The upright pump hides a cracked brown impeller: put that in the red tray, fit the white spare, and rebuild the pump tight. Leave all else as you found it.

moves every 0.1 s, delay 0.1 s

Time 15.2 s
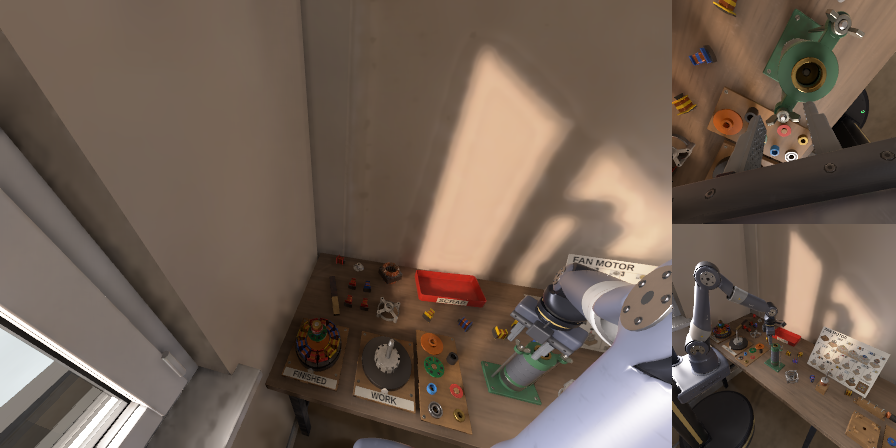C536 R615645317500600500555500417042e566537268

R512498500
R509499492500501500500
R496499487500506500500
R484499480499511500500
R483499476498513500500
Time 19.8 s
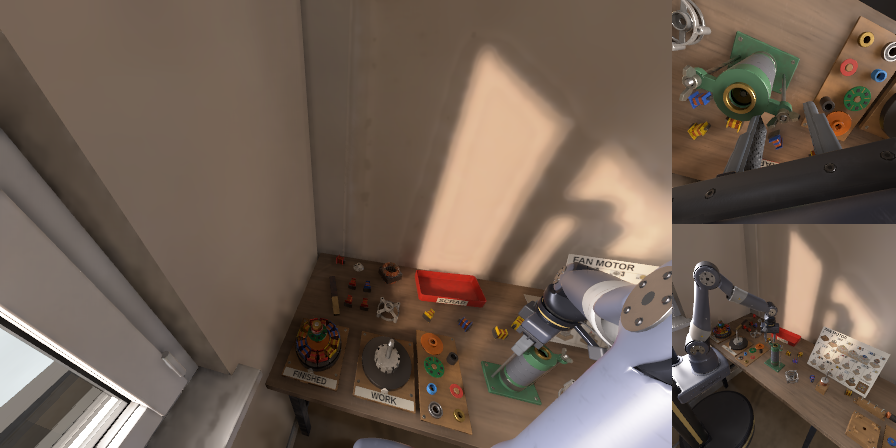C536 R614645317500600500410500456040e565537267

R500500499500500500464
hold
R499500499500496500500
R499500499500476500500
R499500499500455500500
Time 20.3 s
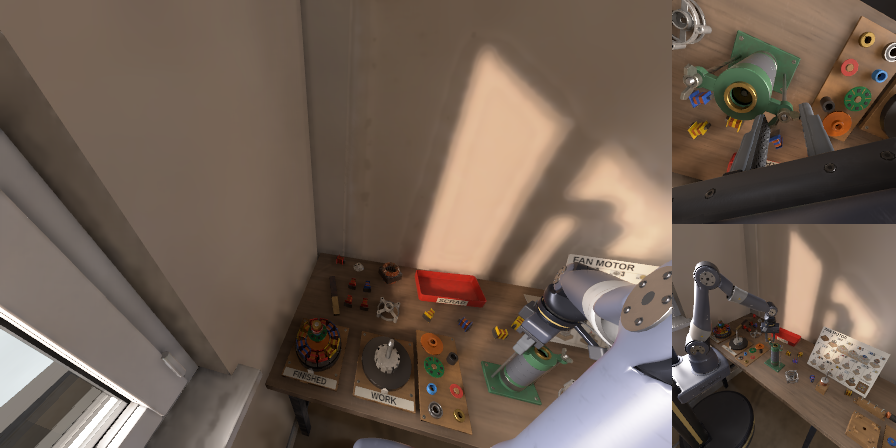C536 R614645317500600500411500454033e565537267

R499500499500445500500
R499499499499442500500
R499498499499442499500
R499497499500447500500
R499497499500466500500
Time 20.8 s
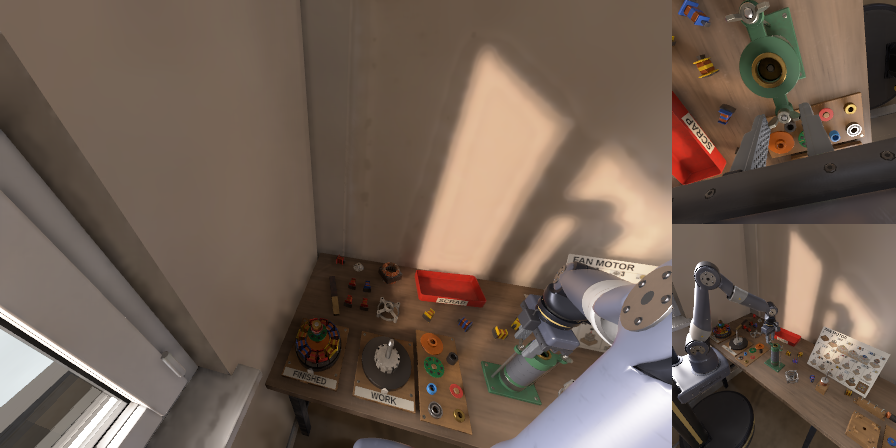C536 R614644317500600500497500400033e565537267

hold
R499499499500498500500
hold
R499498499
R499491499
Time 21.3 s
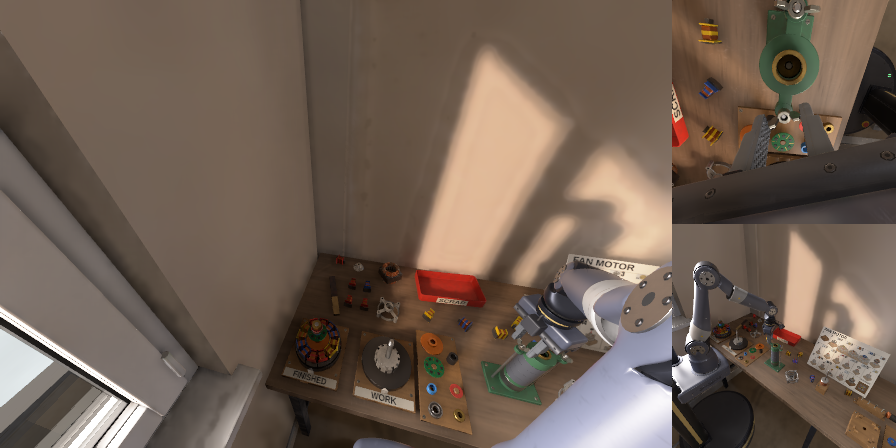C536 R614644317500600500517500402033e565537266

R499485498
R495486496500502500500
R490494494500505500500
R482510488500509500500
R475526484500512500500
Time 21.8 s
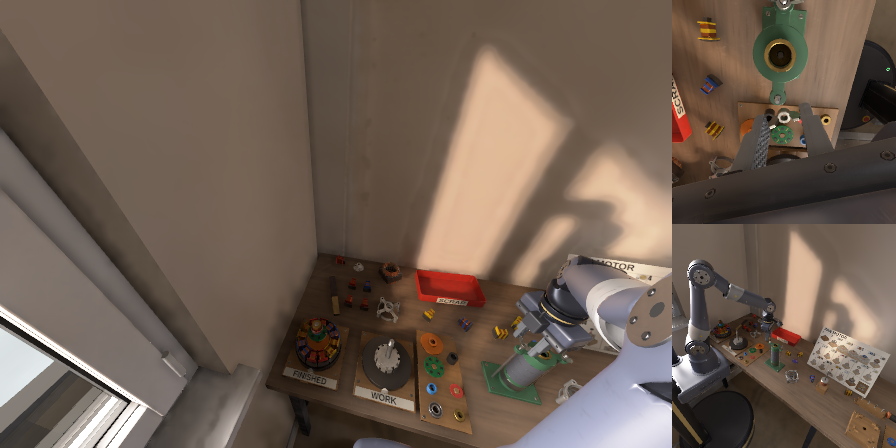C536 R611640315500600500512500401033e562535263

R473542483500513500500
R475553485500512500500
R483557489500509500500
R491558494
R497557498500502500500
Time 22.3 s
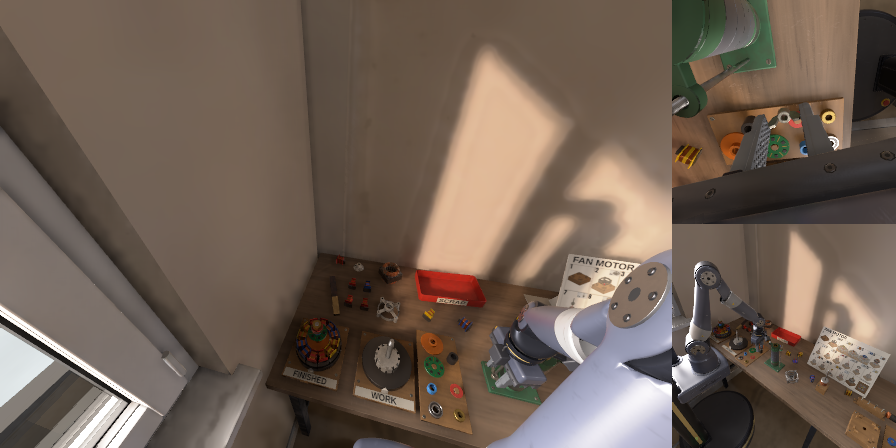C536 R598669307500600499492499400033e568539272

R500555500
R500544499501500500500
R500531499
R500519499
R500510500
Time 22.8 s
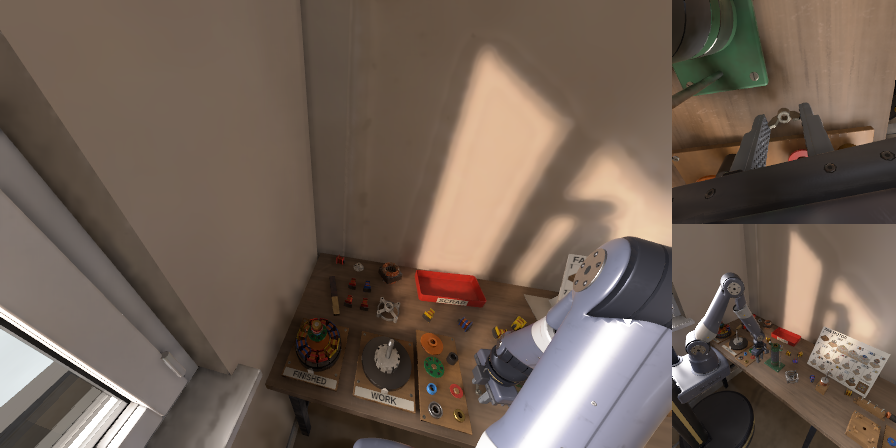C536 R598690307500600500491500400033e581551287

R500504500
hold
hold
R500502500500500500510
hold
hold
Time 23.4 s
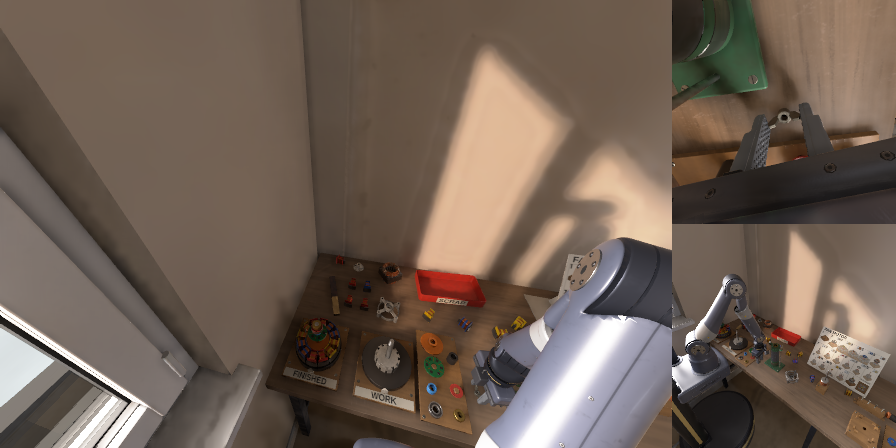C536 R598691307500600500491500400041e582552288

hold
hold
hold
R499490499
R499480499
R500465499
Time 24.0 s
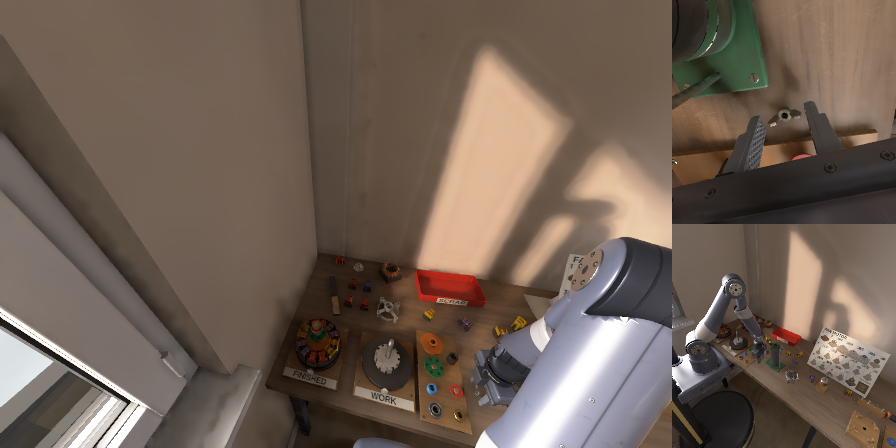C536 R598687307500600500491500400043e579549285

R500453500
R500446499500501500500
R501443499500504500500
R506443500500514501500
R511444501500527501500
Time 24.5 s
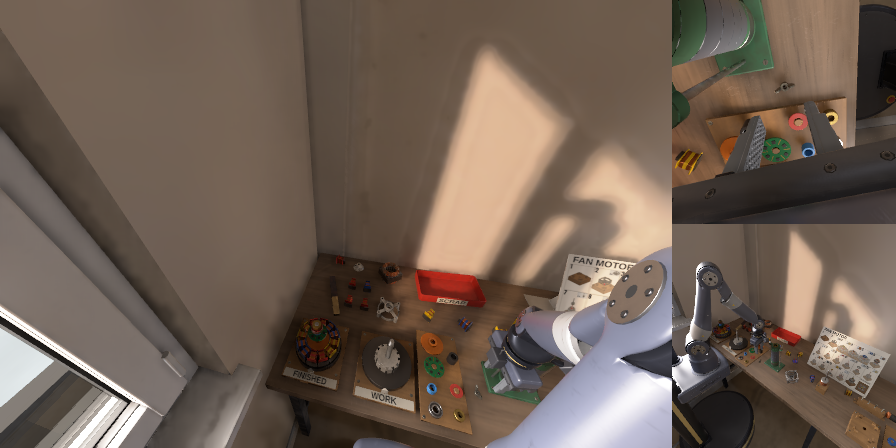C536 R599659307500600501482501402043e562536265

R516448501500540501500
R520453501499549501500
R522468502499554501500
R523484503500555500500
R523494503500555500500
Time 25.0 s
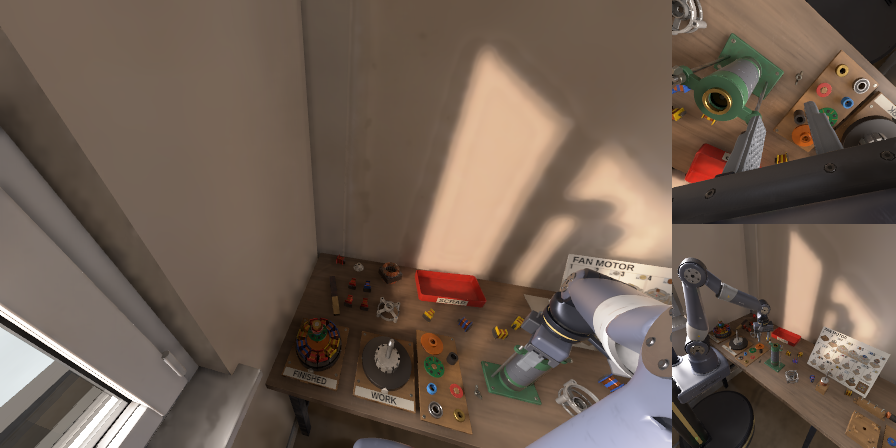C536 R610638308500600500412500453043e558534259

R523498502500555500500
R523500502500555500500
R523500502500556500500
R522500502500555500500
R522500502500556500500
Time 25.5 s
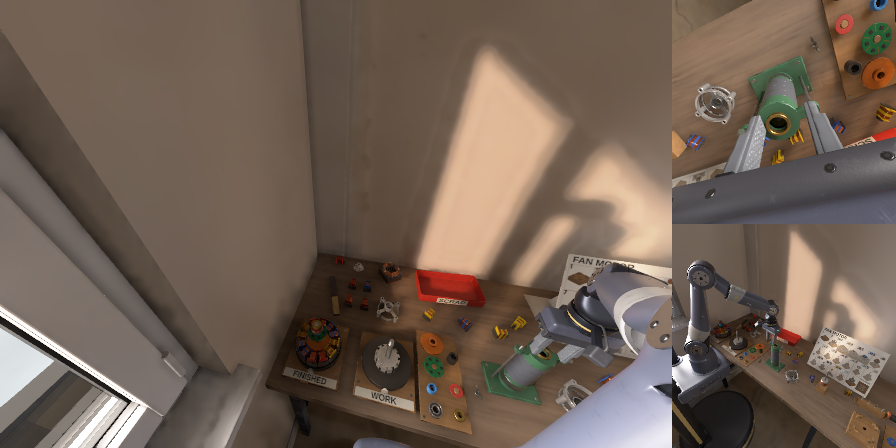C536 R622638310500600500414500551043e566536263

R522500502501555500500
R522500502501555500500
R521500502500553500500
R520500502500549500500
R516501501500539500500
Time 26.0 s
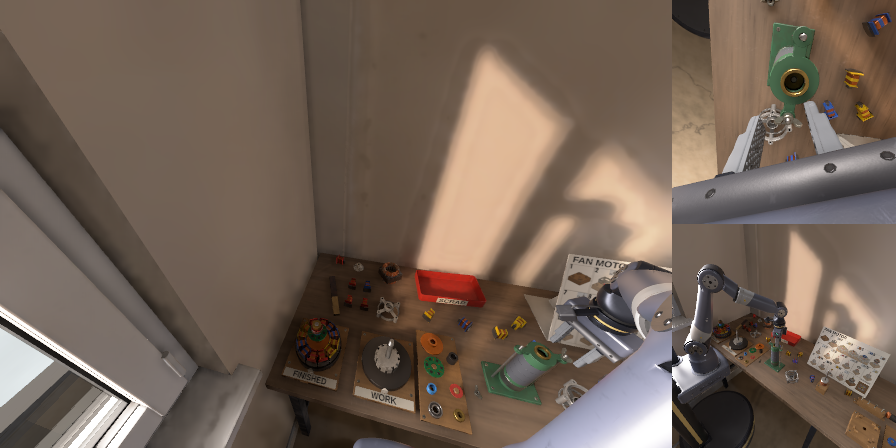C536 R634638311500600500496500600043e573539266

R510504500500527500500
R505511500500515499500
R501518500
R500516500500501500500
R500509500501500500460
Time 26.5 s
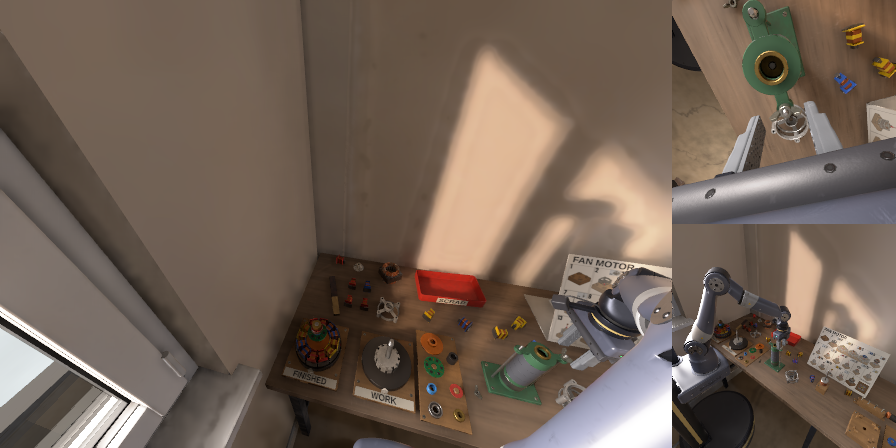C536 R636644311500600499523500597043e577542269

R500503499501500500460
R499500499500500500463
hold
R499500498500496500500
R499500498499477500500
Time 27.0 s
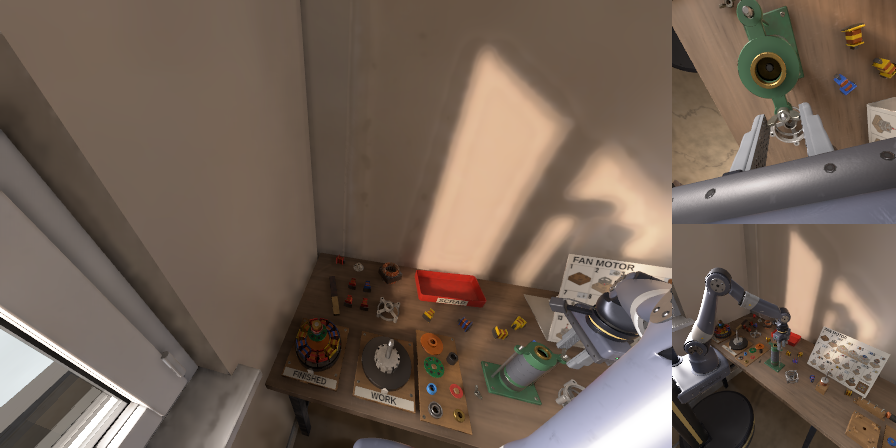C536 R637645311500600501521499598033e578542269

R499500498499461500500
R499500498499471500500
R499500498499488500500
hold
hold
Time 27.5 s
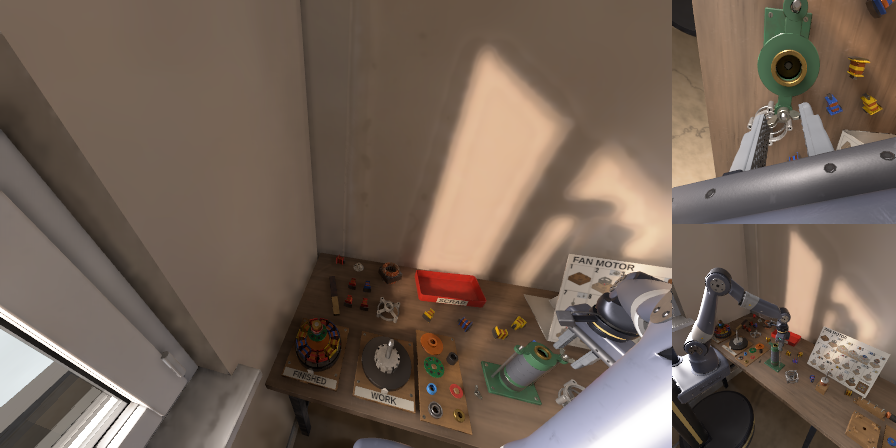C536 R637645311500600501483499599033e578542269

R499500498499475500500
R499500498499450500500
R499500498499440500500
R499500498499440499500
R499500498499440499500
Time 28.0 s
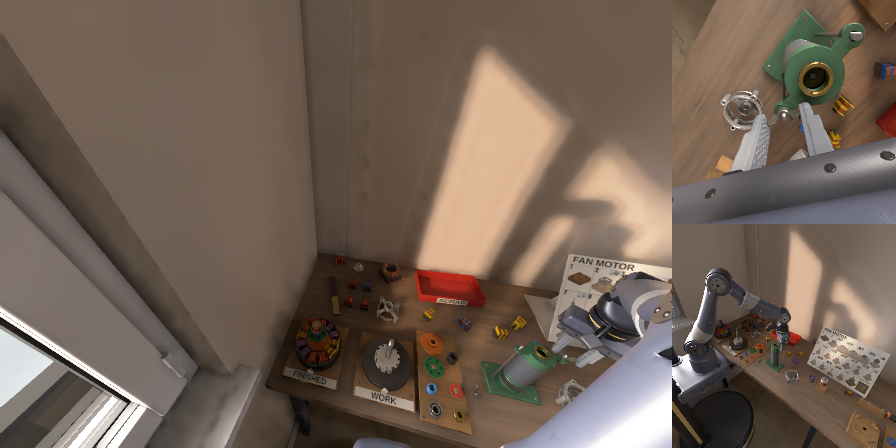C536 R636645311500600501418499557033e578542269

R499500498499439499500
R499500497499439499500
R499500497499443499500
R500500497499464499500
R500500498499487499500
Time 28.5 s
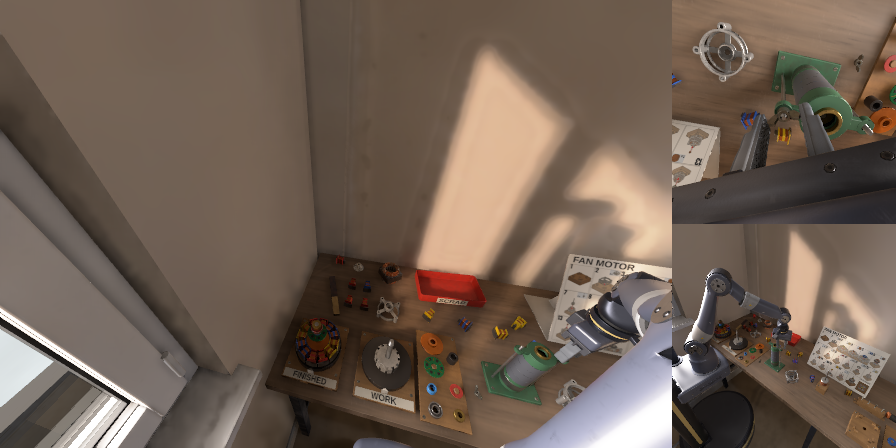C536 R636645311499600501407499465033e578542269

hold
hold
R500500498500499499510
R500500498500499499509
hold
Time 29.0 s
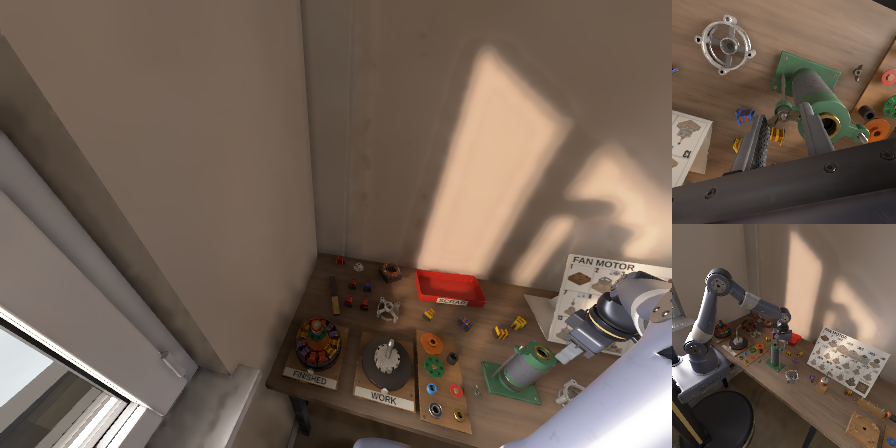C536 R636645311499600500408499462039e578542269

R500499499
R498498503
R495497509
R498497512
R505498511
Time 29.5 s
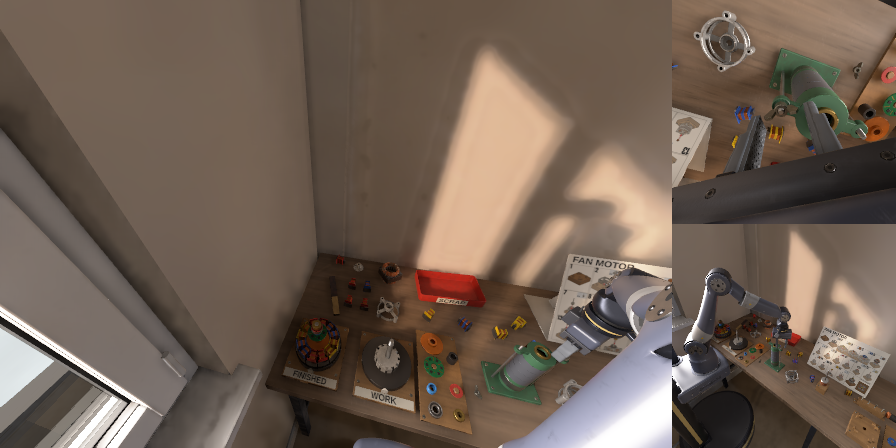C536 R636644314500600500408500462042e578542270

R510500500
R511500486500501500500
R512499480
R514499485
R515500495
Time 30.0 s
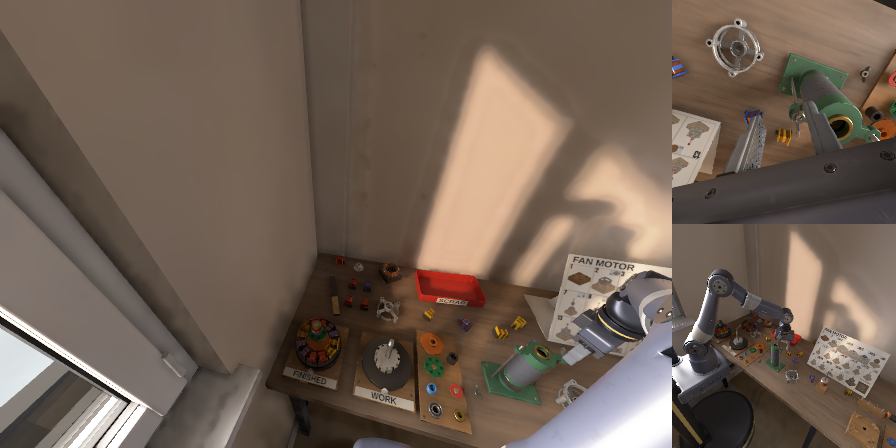C536 R642644310500600500407500463042e581543269

R514500505
R509499513
R501499518
R494499517500501500500
R488499515
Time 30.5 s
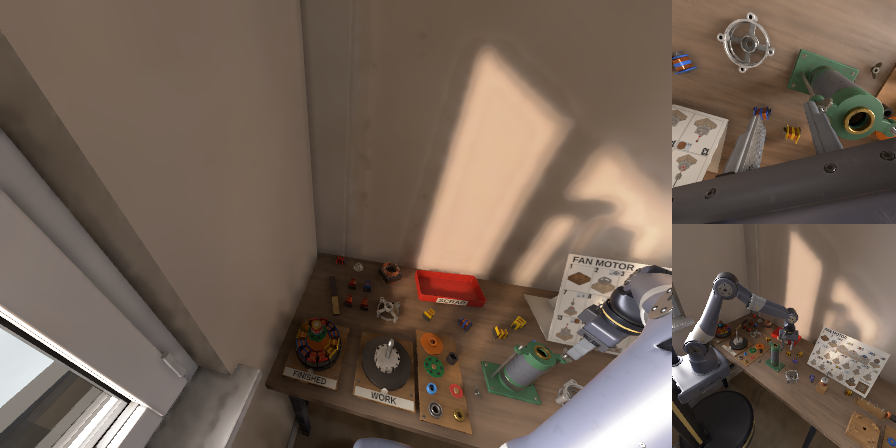C536 R645644314499600499407499462043e584546272

R485500509
R485500498
R488500489501501500500
R493499483
R502499481
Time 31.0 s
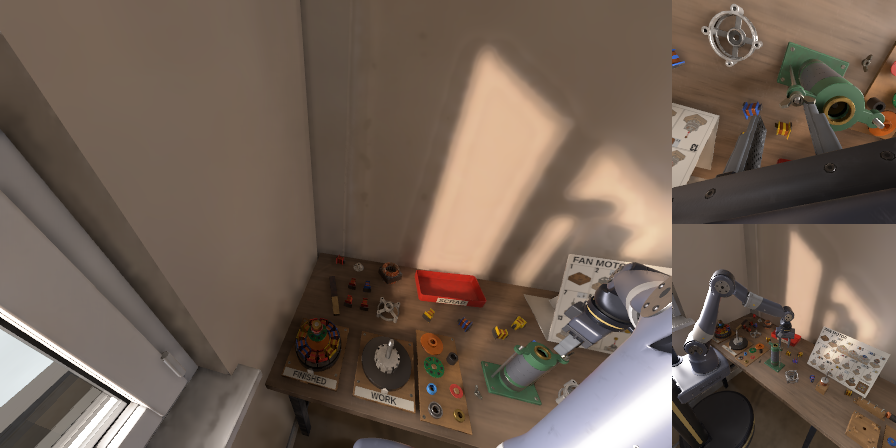C536 R639644314500600501407500464042e579543270

R510499483
R514500489499501500500
R515500498
R512499506
R508499514
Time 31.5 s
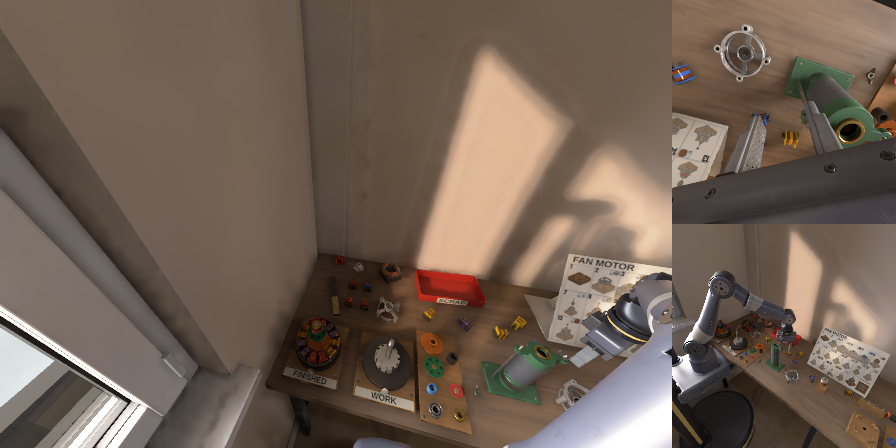C536 R645644310500600500406499465043e583545270

R500499518
R493499517
R488499514501501499500
R484500505
R485499496
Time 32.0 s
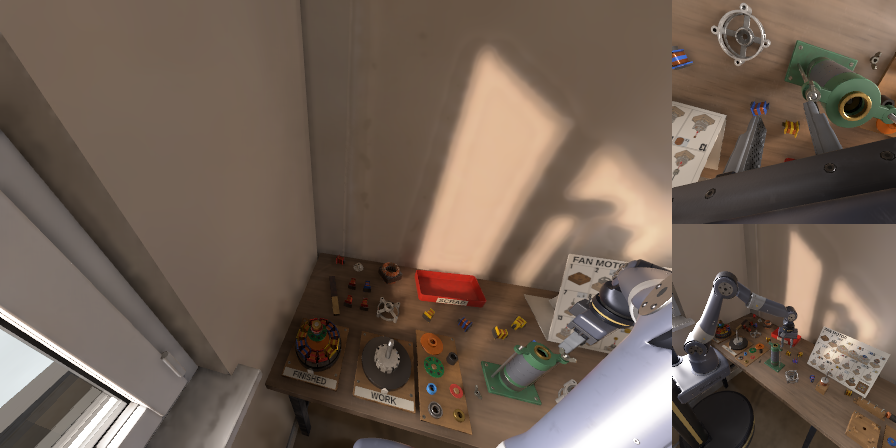C536 R642644317501600500406501465042e581545273

R488499489
R495499483500501501500
R503499480
R510500484
R515500490
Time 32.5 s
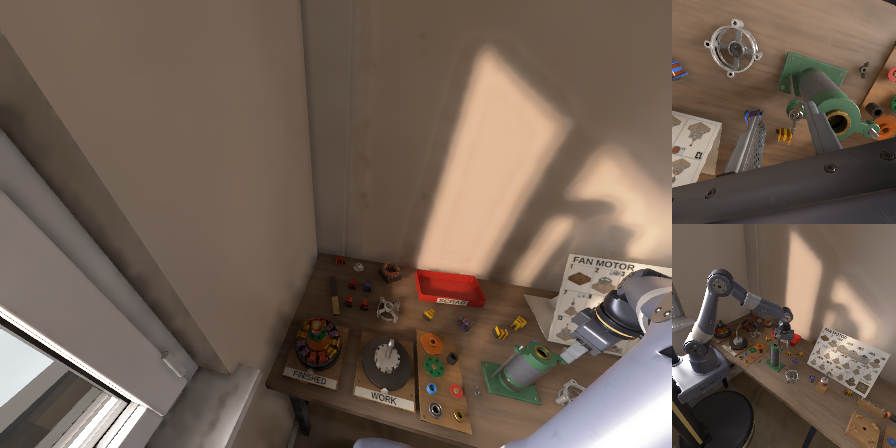C536 R641644310500600500406500466042e580543269

R515500500500501500500
R512499508
R505499506
R494500495
R484499488
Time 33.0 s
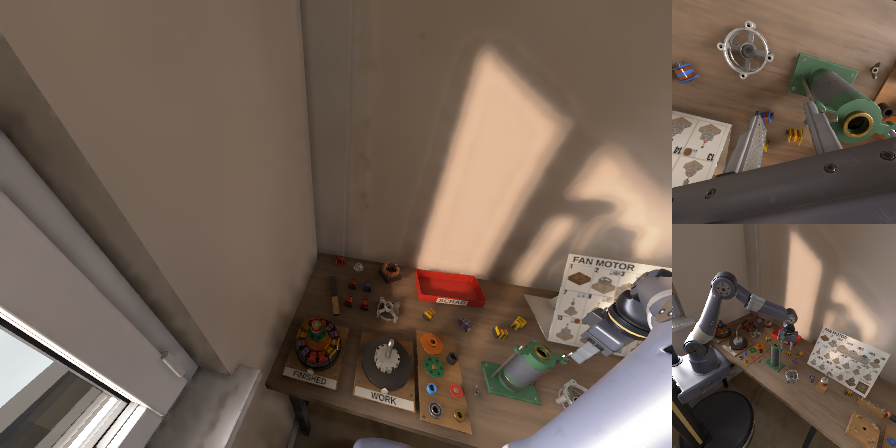C536 R644644310500600500406500467042e582544270

R477499489
R479500498
R487502509
R494502512
hold
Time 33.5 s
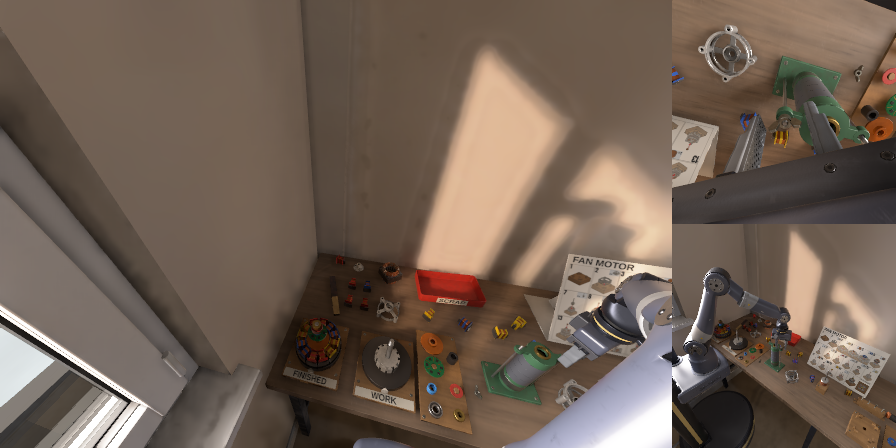C536 R636645311500600500406500467042e577542269

hold
hold
R500500500500500500460
R500500500500500500460
R500500500500500500461
hold
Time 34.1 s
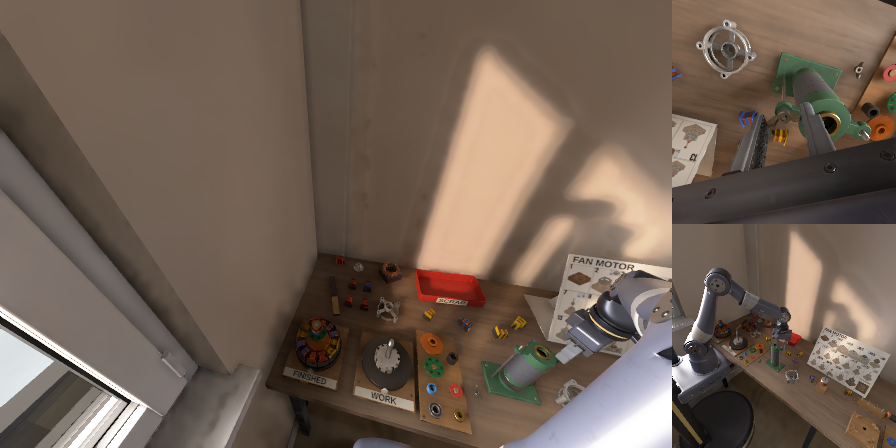C536 R636645311500600500406500467034e578542269

R499499499500489500500
R499499499500470500500
R499499499500458500500
R499499499500454500500
R498499499500452500500
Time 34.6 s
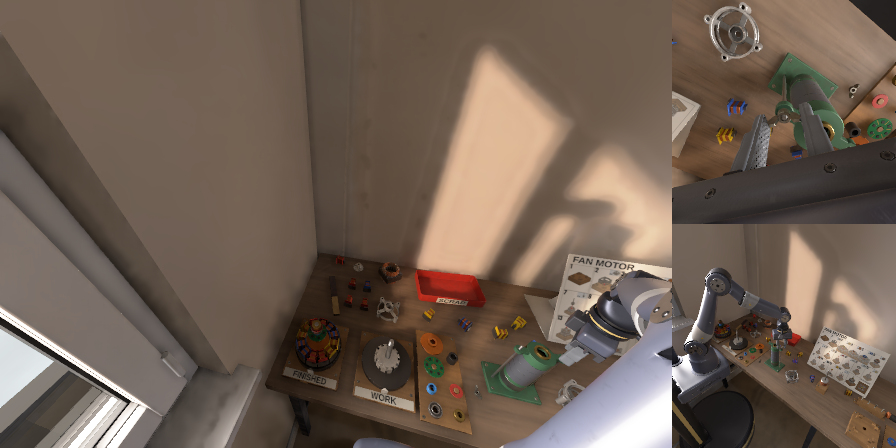C536 R636645311500600500430500429033e578542269

R498499499500452500500
R498499499500452500500
R498497499500452500500
R498497499500463500500
R499497499500482500500
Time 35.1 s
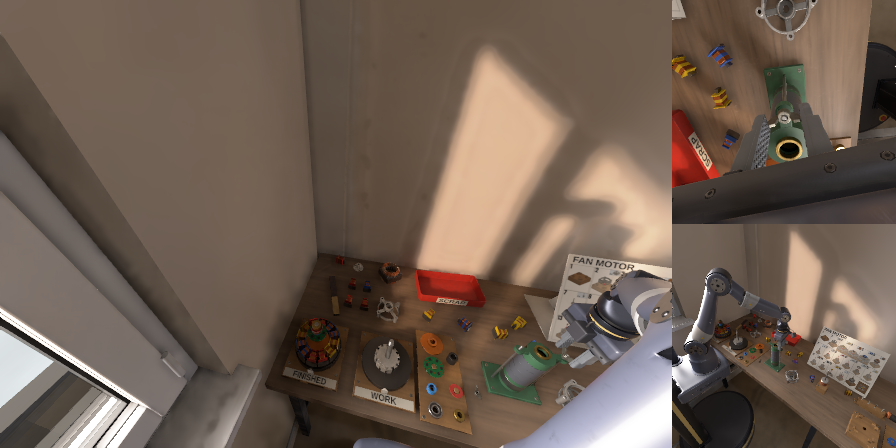C536 R636644311500600500509500400033e577542269

hold
R499499499
hold
R499495499
R499488499
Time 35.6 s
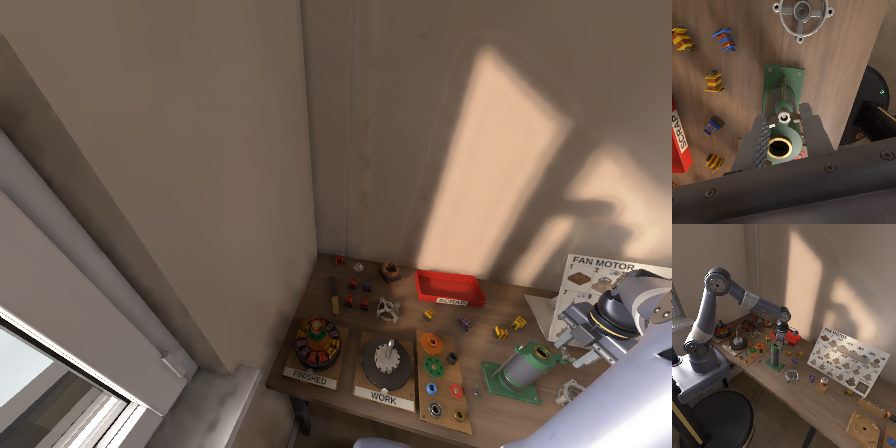C536 R636643311500600500518500402033e577541268

R496485498
R493488496500502500500
R486493492500504500500
R478497488500506500500
R469499484500509500500
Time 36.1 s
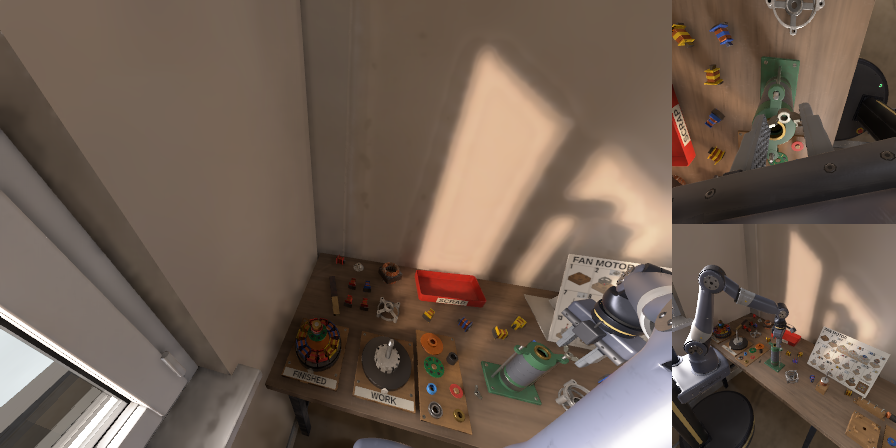C536 R631638308500600500513500401033e571538264

R461501480500511500500
R457508478500512500500
R456521477500513500500
R457536478500513501500
R459549479500512501500
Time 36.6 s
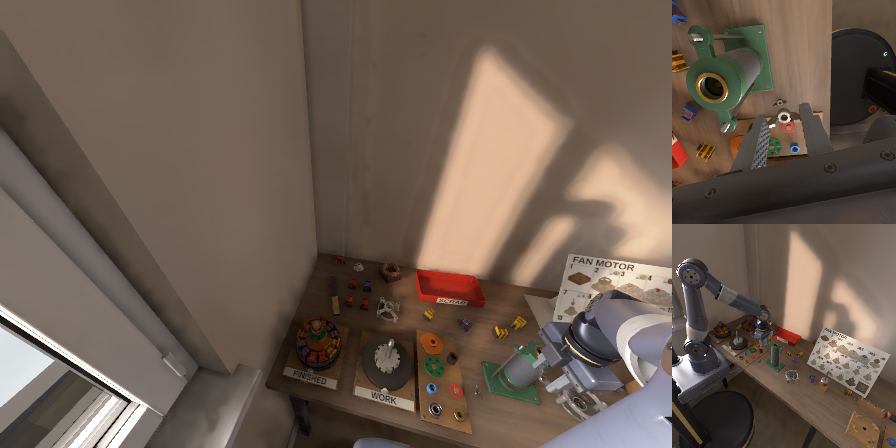C536 R608647297500600500490500400033e558534256

R465555482500510500500
R472557486500508500500
R482557490500506500500
R491557495
R496550498
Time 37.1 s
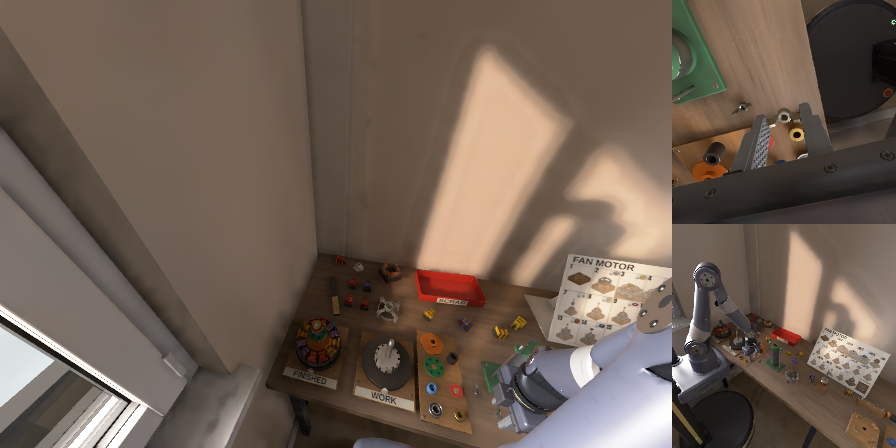C536 R595678290500600500477500403033e573540270

R499538499
R500524499
R500514500
R500507500
hold
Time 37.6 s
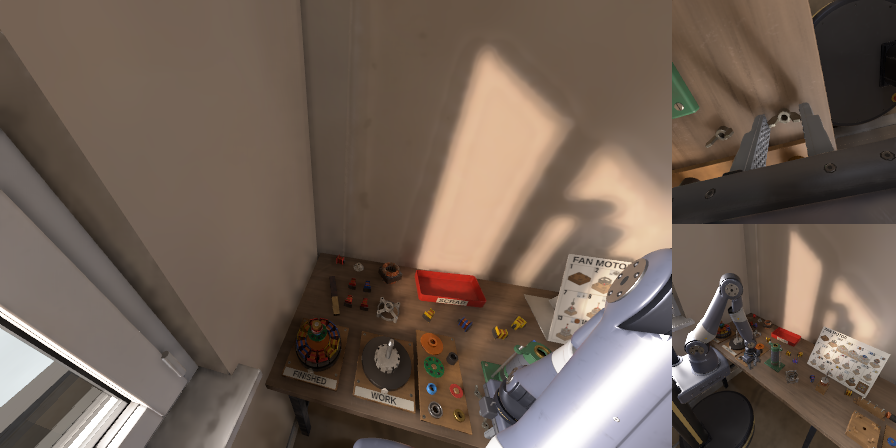C536 R594691290500600500477500403033e583549280

hold
R500502500500500500510
hold
hold
hold
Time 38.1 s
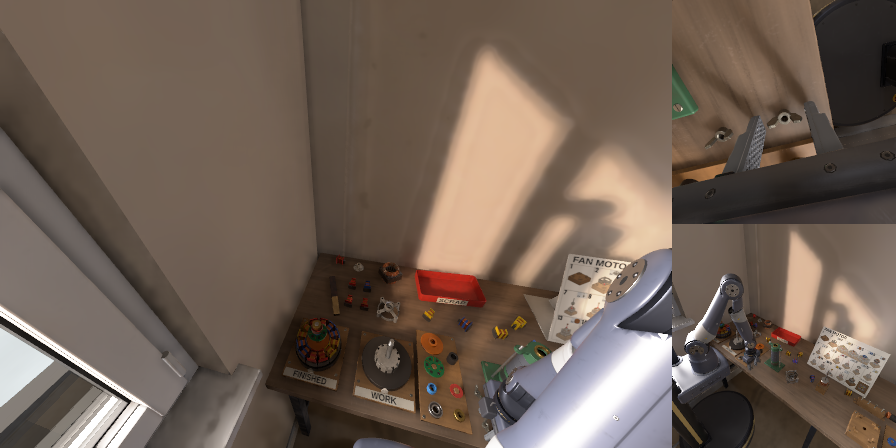C536 R594691290500600500477500403043e584549280

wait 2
R500490500
R500479500
R500464499
R500451499500500500527
R501444500
